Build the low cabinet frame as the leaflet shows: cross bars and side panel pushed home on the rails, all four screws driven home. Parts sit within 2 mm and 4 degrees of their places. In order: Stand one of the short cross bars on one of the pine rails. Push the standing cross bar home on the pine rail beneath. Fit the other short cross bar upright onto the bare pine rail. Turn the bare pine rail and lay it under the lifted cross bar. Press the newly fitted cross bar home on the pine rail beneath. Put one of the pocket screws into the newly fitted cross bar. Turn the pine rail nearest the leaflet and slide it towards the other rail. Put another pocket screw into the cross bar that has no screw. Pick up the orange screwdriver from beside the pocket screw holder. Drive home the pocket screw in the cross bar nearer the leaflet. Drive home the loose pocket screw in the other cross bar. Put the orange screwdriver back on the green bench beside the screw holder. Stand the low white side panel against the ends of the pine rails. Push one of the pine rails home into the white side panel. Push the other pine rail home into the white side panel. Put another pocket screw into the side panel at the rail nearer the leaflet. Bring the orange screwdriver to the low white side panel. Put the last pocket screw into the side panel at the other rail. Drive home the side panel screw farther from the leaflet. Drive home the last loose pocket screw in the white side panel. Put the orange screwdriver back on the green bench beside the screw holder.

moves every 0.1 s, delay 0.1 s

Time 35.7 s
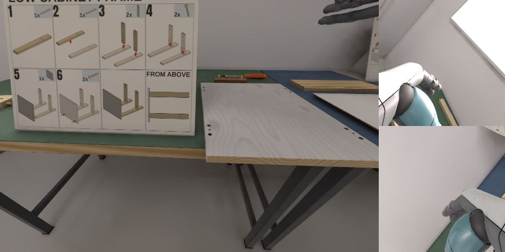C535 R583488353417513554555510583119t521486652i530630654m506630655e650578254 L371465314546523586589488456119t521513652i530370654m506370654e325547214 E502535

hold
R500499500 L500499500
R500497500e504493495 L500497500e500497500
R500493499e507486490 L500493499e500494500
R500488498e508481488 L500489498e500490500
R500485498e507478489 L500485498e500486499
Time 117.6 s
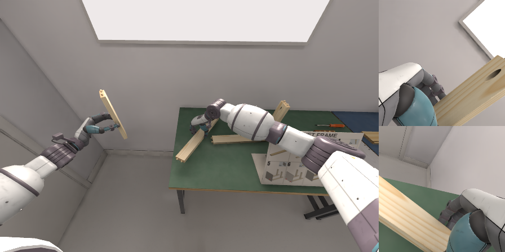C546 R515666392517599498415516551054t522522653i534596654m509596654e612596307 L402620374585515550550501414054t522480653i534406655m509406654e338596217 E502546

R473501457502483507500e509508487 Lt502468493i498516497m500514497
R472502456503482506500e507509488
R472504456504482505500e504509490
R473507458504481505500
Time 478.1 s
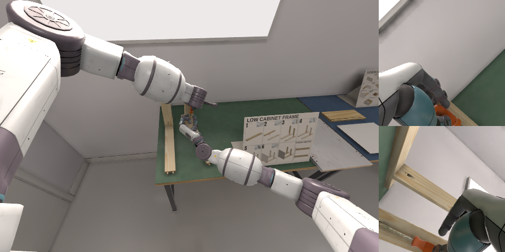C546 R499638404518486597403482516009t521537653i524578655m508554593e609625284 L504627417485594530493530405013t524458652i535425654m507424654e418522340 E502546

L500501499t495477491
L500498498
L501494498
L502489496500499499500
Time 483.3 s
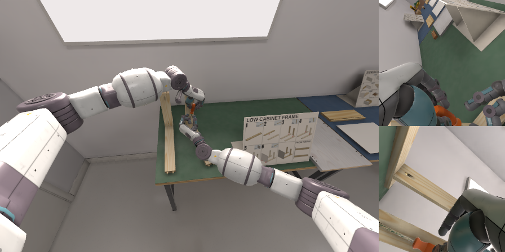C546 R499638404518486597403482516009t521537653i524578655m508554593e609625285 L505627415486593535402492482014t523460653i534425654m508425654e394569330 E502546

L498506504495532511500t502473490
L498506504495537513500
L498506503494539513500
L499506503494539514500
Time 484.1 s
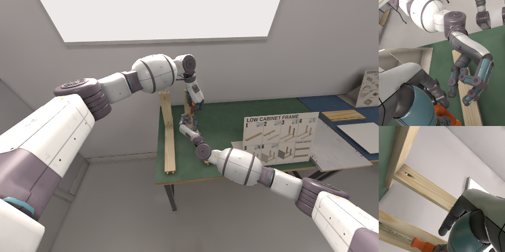C546 R499638404518486597403482516009t521537653i524578655m508554593e609625285 L504628416491593535438468571014t523459652i534424654m508425654e417562340 E502546

L500504502495539514500
L501504502495538514500
L501504502494538514500
L500504503494539514500
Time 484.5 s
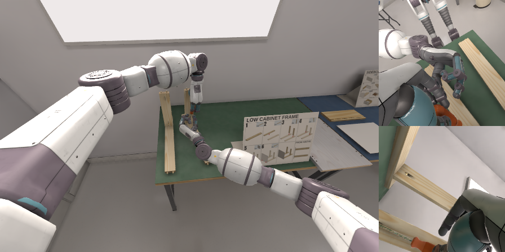C546 R499638404518486597403482516009t521537653i524578655m508554593e609625285 L505628416493594534489466593014t523458652i534424654m508424654e434557343 E502546

L500504502494539514500t500475491i497516495m500514493
L500505502495539514500
L501505502495539514500
L501505502495539514500
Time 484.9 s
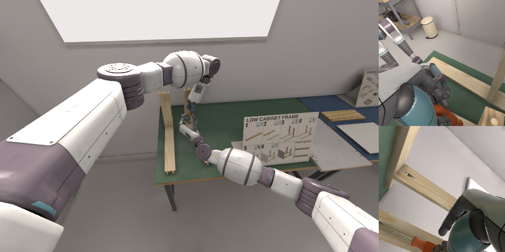C546 R499638404518486597403482516009t521537653i524578655m508554593e609625285 L505627416493595531545475586014t523458652i534424655m509424654e448553344 E502546

L500505502494539514500
L501505502494539513500
L500505502494539513500
L500505502495539513500
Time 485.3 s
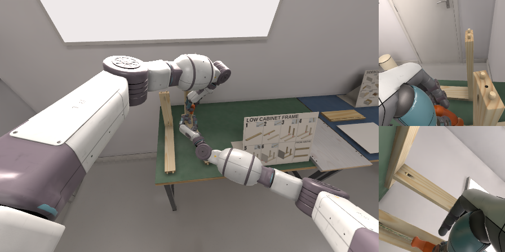C546 R499638404518486597403482516009t521537653i524578655m508554593e609625285 L505627416491596528585492551014t523459652i534424654m509424654e453549344 E502546

L500506501495539513500
L500506501494539513500
L500506501494540513500
L500506501494540513500
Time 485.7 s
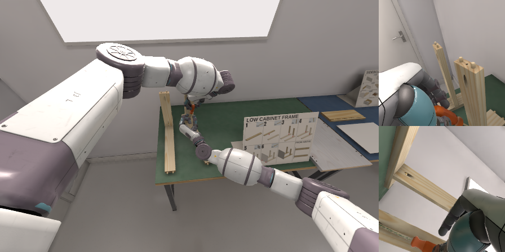C546 R499638404518486597403482516009t521537653i524578655m508554593e609625285 L505627417488596527599512500014t523459652i534425654m509424654e451542345 E502546

L500506501494539512500
L499506501494539512500
L499506501494539512500e472488499
L499506500494539512500t500473490i498514495m499513494e462502498
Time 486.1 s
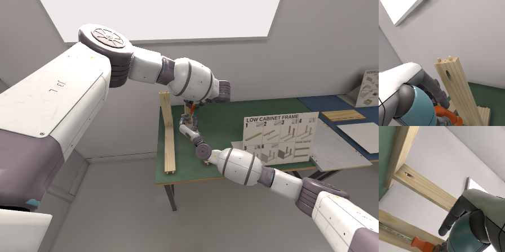C546 R499638404518486597403482516009t521537653i524578655m508554593e609625285 L505627417486595528581527448014t522460653i534425654m509425654e444533345 E502546

L499506500494539512500e460502497
L498505501494540512500e464490495
L499506500494540512500
L499506499494540512500
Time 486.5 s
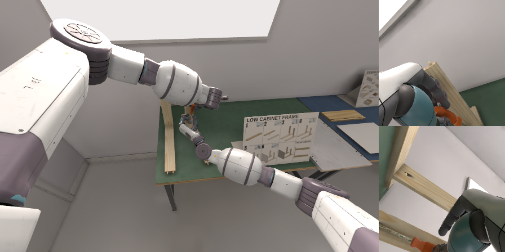C546 R499638404518486597403482516009t521537653i524578655m508554593e609625285 L506628416483594529537533413014t522460653i534426654m508425654e431530343 E502546

L499506499494539512500
L498505500495528508500
L498505501497514503500
L499504501498504500500
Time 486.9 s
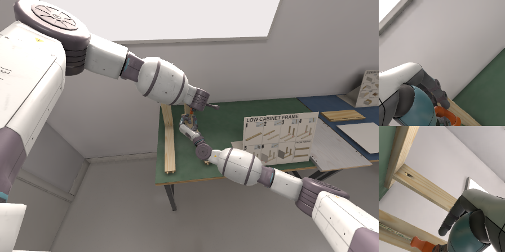C546 R500638404518486597403482516009t521537653i524578655m508554593e609625285 L505628416483593531492530405014t521460653i534426654m508425653e422522341 E502546

hold
hold
R502502497497497506500t500498500i499503500
R503503494494493512500t500495500i499506500
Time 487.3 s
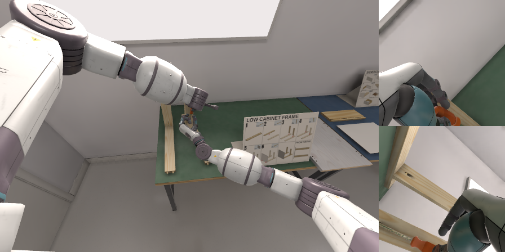C546 R499638404518486597403482516009t521537653i524578655m508554593e609625285 L505628416483594531490530405014t521460653i534426654m508424653e420522340 E502546

R506506491490491519500t500491500i499509500
R508509491487491524500t500489500i499511500
R510513492484494527500t500488500i499512500e511501488
R509515494482498527500t500488500i499512500e506504488
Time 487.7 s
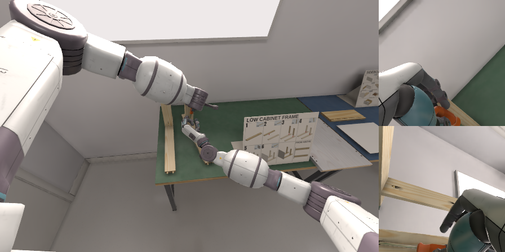C546 R502641401508505600410457509023t521527653i522589655m508554593e613625281 L505628416483594531490530405014t521460653i534426654m508424653e420522340 E502546

R508517496482502527500t500488500i499511500e500509487
R508518498482505526500t500488500i499511500
R507518499482508526500t500488500i500511500
R506516501483511525500t500491500i500509500
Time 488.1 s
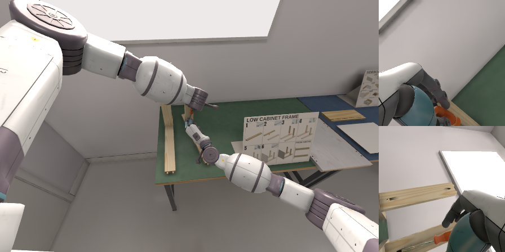C546 R505649399504533594432432526045t521513654i521603655m508554593e614627275 L505628416483594531490530405014t521460653i534426654m508424653e420522340 E502546

R505516502483513525500e483518489
R505516503484514524500e481517491
R505514503485515524500e479517492
R504513504485516524500e476518492
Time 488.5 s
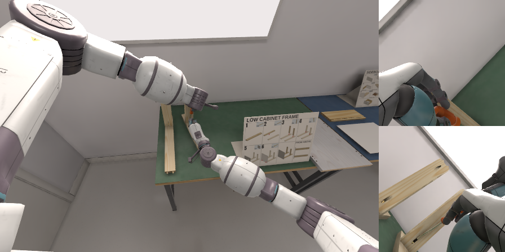C546 R507656399503555583465422552055t521506654i521610655m508554593e608634271 L505628416483594531490530405014t521460653i534426654m508424653e420522340 E502546

R503512504486517525500e472519493
R502510505487517524500
R502510505487518524500
R502508505487519523500
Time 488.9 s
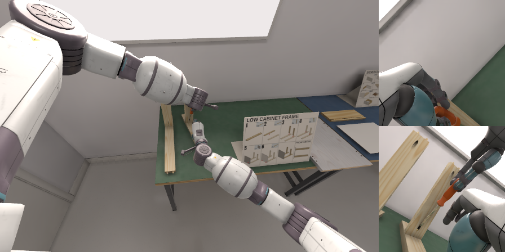C546 R508661400498570571506429570056t521506654i521610655m508554593e598641268 L505628416483594531490530405014t521460653i534426654m508424653e420522340 E502546

R501509505488520523500e463516496
R501508505489520523500e461514498 Lt503472490i497512496
R500507505489521522500e458513499
R500507505489522522500e458510502
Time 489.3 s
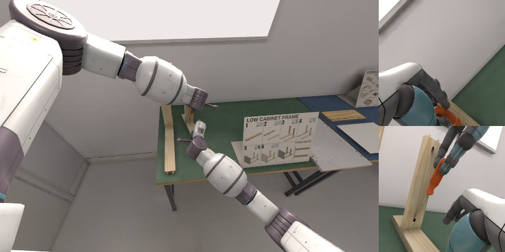C546 R509664402489579560546450574056t521506654i521610655m508554593e585648266 L505628416483594531490530405014t521460653i534426654m508424653e420522340 E502546

R500507505490523521500e466503512
R500507506490524520500e469499515
R500507506491525519500e473495520
R499508505492525518500e469497517
